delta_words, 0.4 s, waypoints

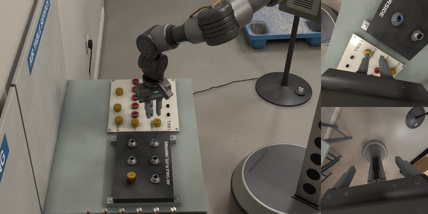R 426 851 1985, 0 100 0, 60 0 80, 110. L -19 1149 1392, 0 100 0, -93 0 -37, 26. Camera 2088, 0 63 78, 100 -1 0

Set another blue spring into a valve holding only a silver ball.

R right 0 tipaway 0 L left 7 down 4 away 156 tipaway 0
